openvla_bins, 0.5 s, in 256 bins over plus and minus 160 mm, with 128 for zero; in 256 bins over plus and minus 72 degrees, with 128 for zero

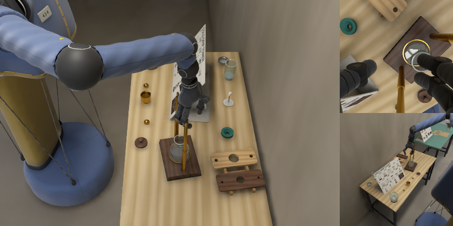R 93 15 1542, 11 66 74, -67 60 -44, 58, tips 0 -41 176, 15 40 178, -15 39 178. Base. Camera 1421, 1 -66 -75

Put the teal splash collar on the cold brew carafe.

190 126 191 127 140 119 98 128 128 128 128 128 128 128 128 128 128 128 128
